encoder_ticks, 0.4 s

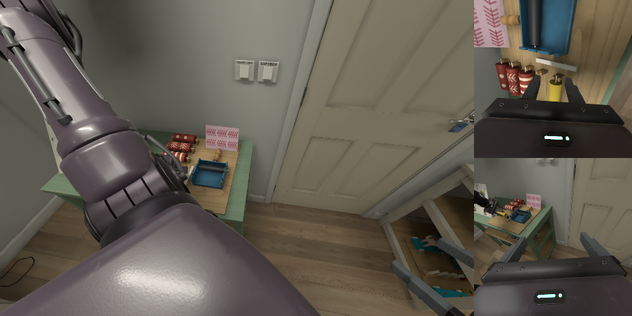R joints 7 55 6 136 -64 11 -110, 406 -94 344, 31 85 -42, 94 -35 -2, 110. L joints 6 126 -95 128 23 -20 -147, 174 557 105, 38 32 -87, -65 -57 -50, 50. Torso joints 741. Base. Camera 102 62 690, 42 52 -75, 78 -63 0
2127,2670,2120,3595,1316,2169,794,110,2121,3480,965,3502,2308,1824,376,50,741,0,0,2048

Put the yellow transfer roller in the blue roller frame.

2128,2670,2120,3594,1316,2169,794,110,2118,3432,844,3366,2418,1926,372,50,740,0,0,2048
